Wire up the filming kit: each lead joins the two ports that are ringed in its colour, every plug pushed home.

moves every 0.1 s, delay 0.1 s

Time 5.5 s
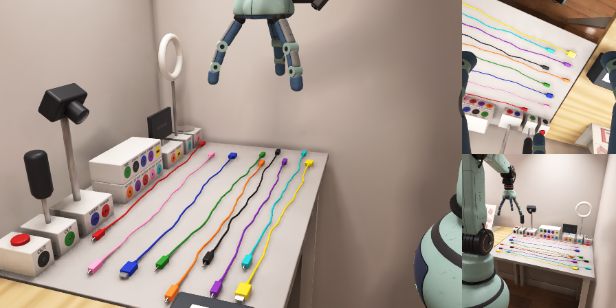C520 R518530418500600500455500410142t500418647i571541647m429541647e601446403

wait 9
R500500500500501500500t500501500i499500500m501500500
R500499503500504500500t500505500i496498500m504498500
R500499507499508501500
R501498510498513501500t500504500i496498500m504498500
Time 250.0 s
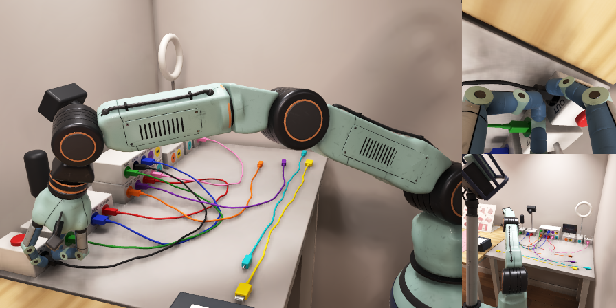C520 R425606402466593511411464528010t500496632i516508646m485508647e531549420

hold
R501499500
R505494498
R510487496
R512484496
R511485496
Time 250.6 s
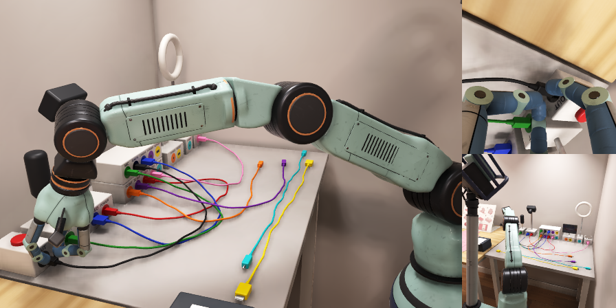C520 R427604401465593511411464528010t500496632i515508646m485508647e532545420

R507491498
hold
hold
R500500500
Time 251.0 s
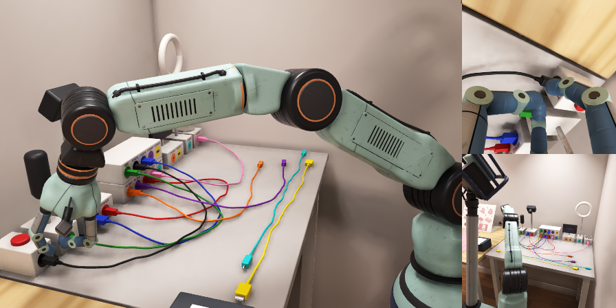C520 R431600400465593511411464528010t500496632i515508646m485508647e535541420

R502500501500501500500t500487504i489494488m511494487
R508499507500503500500t500469505i488494487m512494486
R517499515500506500500t500472503m509495488
R529498526501510501500t500483500i496498495
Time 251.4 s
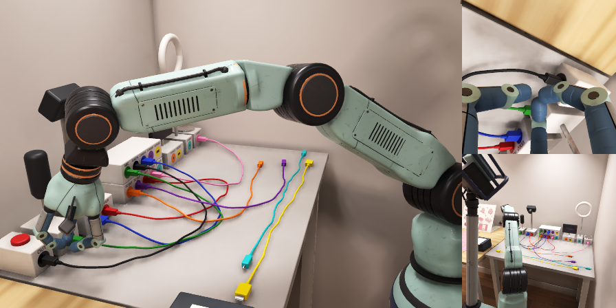C520 R433599402466593512412464531010t500475637i507503636m494503636e536539421

R537497534501513502500
R537495538501514502500t500500497
R534494540501514501500t500504496
R531492542501514501500t500505497
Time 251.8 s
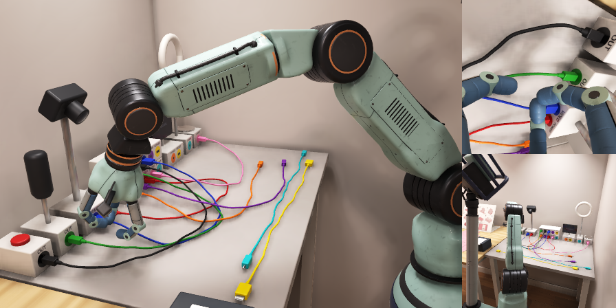C520 R448598417466592519420461546016t500466635i506502635m493502634e549523429

R529489543501514501500
R529488545502514501500
R528488544502514500500t500501500
R527488544502514500500
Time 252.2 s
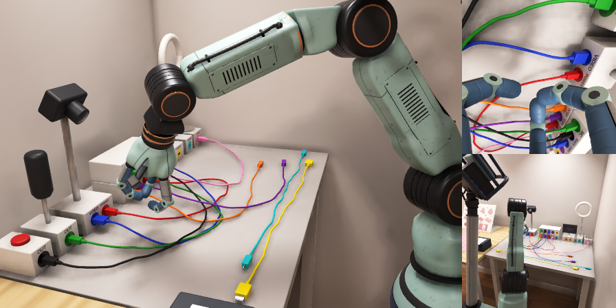C520 R460593437468591527432458561013t500471633i506502635m493502634e561513437

R528489544502515501500t500498501
R528489544502515501500t500502499i490495492m510496492
R528489544502514501500t500501499i497500498m503500498
R528492544502514500500t500501500
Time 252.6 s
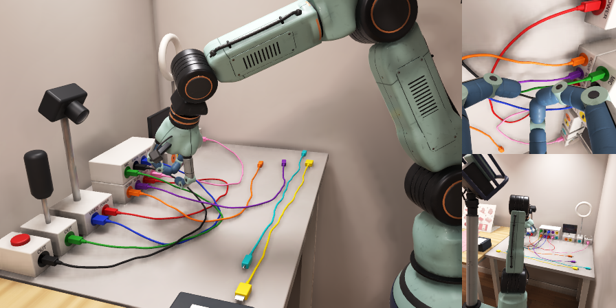C520 R473588456474590536448456573011t500471633i506501633m494501633e571508442

R530495543502514500500i498501499
R531498542502514500500m502501499
R531499543502514501500i498500499
R531500543502514501500
